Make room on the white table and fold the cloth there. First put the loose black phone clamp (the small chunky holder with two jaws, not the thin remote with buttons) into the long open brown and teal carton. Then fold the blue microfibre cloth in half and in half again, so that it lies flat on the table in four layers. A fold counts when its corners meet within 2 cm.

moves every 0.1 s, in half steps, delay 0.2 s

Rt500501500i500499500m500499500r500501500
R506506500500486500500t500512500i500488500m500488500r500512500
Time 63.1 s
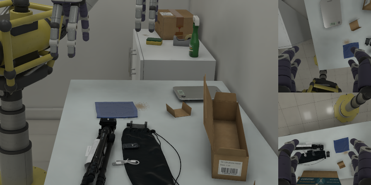C520 R442594639500600500509500600202t529383735i529616735m471616735r471384735e335541598 L511597757500600500491500400202t529617735i529383735m471383735r471617735e472534866

R518514503500466500500
R530524504500442500500t500510499i500489499m500490499r500511499
R540532508500426500500t500506499i500490499m500490499r500510499
R544536509500414500500t500505500i500489500m500489500r500511500e551530488
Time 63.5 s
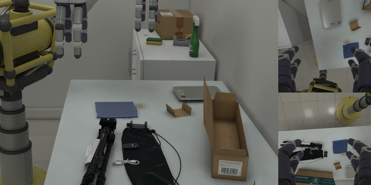C520 R445597639500600500486500599182t529396735i529603735m471604735r471397735e339544597 L511597757500600500491500400202t529617735i529383735m471383735r471617735e472534866

R544536509500412500500t500506500i500488500m500488500r500512500e549528490
R544534509499414498500t500508500i500488500m500488500r500513500e547530491
R544536509499414498500t500508500i500488500m500488500r500512500e547534489
R546538508499414498500t500508500i500488500m500488500r500512500e547534491
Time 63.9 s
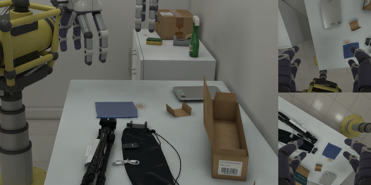C520 R453603641499600500436499577162t529403734i529591735m471591735r471409734e348549595 L511597757500600500491500400202t529617735i529383735m471383735r471617735e472534866

R546536508499414498500t500508500i500488500m500488500r500512500e546534493
R544536509501412498500t500509500i500488500m500488500r500512500e546534495
R546536508499412498500t500510500i500488500m500488500r500512500
R546536508499414498500t500510500i500488500m500488500r500512500
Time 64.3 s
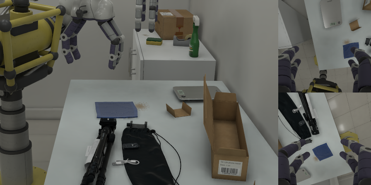C520 R463611643499600500401499516133t529416734i529574734m471574734r471427734e361558593 L511597757500600500491500400202t529617735i529383735m471383735r471617735e472535866

R544534509499414498500t500510500i500489500m500489500r500511500
R544536509499412498500t500510500i500495500m500495500r500505500e541534499
R544538509499414498500t500511500i500496500m500496500r500504500e540532501
R544536509499416498500t500512500r500502500e538530504
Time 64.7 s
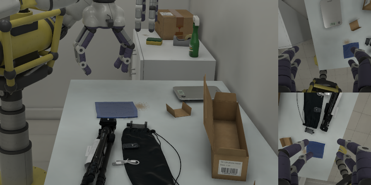C520 R471617644499600500408499461109t529427734i529561734m471562734r471439734e369564593 L511597757500600500491500400202t529617735i529383735m471383735r471617735e472534866

R544536509501414498500t500502500i500494500m500494500r500506500e538532504
R546536508501414498500t500509499i500483498m500483498r500517498
R543534507499414498500t500504500i500495500m500495500r500505500
R544536509499412496500t500503500i500505500m500505500r500494500
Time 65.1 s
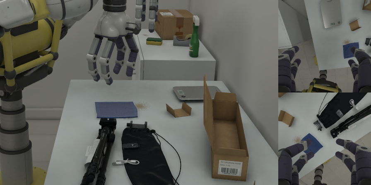C520 R481626646499600501456500410090t529438734i529553734m471554734r471447734e380572595 L511597757500600500491500400202t529617735i529383735m471383735r471617735e472534866

R546536508499412496500i500510501m500510501r500490501e538530510
R543536507499414498500e535524513
R544534509499414498500
R544536509499416498500
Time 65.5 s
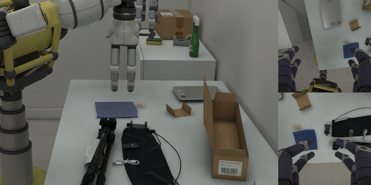C520 R491633648499600501519501402091t529442734i529558734m471558734r471442734e389579597 L511597757500600500491500400202t529617735i529383735m471383735r471617735e472534866

R543538507499414496500
R540542508499412498500
R533546507499412498500e525532508
R524550506499414498500e515528502
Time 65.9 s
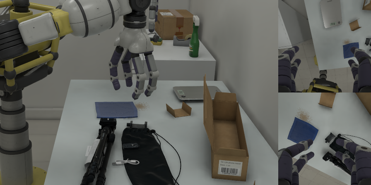C520 R499641649499600501574501433091t529442734i529558734m471559734r471442734e397587600 L511597757500600500491500400202t529617735i529383735m471383735r471617735e472534866

R518556503499414496500
R508560500499434496500
R502566499499464498500
R500556500499488498500
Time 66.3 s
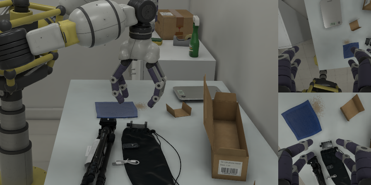C520 R503652650499600500599501485091t529442734i529558734m471559734r471442734e400594600 L511597757500600500491500400202t529617735i529383735m471383735r471617735e472534866

R500538500500498500500
R500516500
hold
hold
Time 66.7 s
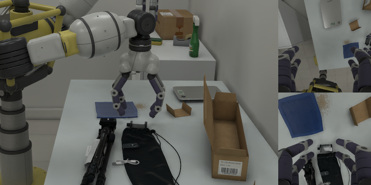C520 R503661650500600500600500492091t529442734i529558734m471559734r471442734e400598598 L511597757500600500491500400202t529617735i529383735m471383735r471617735e472534866

R501504502
R501520504500496500500
R502538506500494500500
R501548504500494500500
R501540502
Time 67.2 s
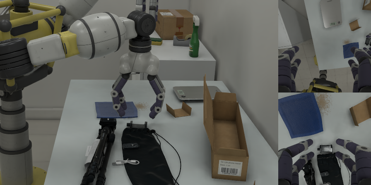C520 R504663651500600500600500493091t529442734i529558734m471559734r471442734e400600598 L511597757500600500491500400202t529617735i529383735m471383735r471617735e472534866

R498530501
R498522501
R500514500
hold
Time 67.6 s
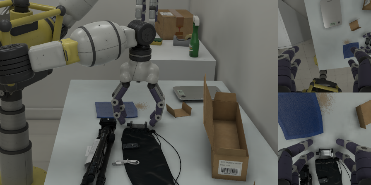C520 R504671651500600500600500495091t529442734i529558734m471559734r471442734e400604597 L511597757500600500491500400202t529617735i529383735m471383735r471617735e472534866

hold
hold
Rt500512500i500489500m500488500r500512500
Ri500488500
Rt500511500i500488500m500488500r500512500
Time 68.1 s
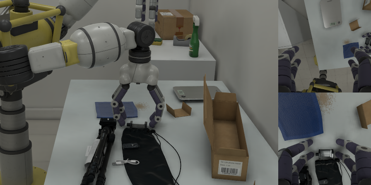C520 R504672651500600500600500495091t529442734i529558734m471559734r471442734e400604597 L511597757500600500491500400202t529617735i529383735m471383735r471617735e472534866

Rt500501500i500497500m500497500r500503500
Rt500503499i500494498m500491498r500509498
Rt500508498i500488497m500483497r500516497
Rt500511497i500484496m500479495r500520495
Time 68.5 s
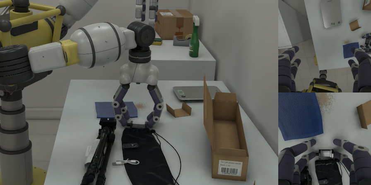C520 R504672651500600499600500495068t529453734i529547734m471550735r471449735e400604597 L511597757500600500491500400202t529617735i529383735m471383735r471617735e472534866

Rr500520496
Rt500501500i500497500m500483497r500517497
Rt500491503i500513504m500495501r500505501
Rm500494501r500506501
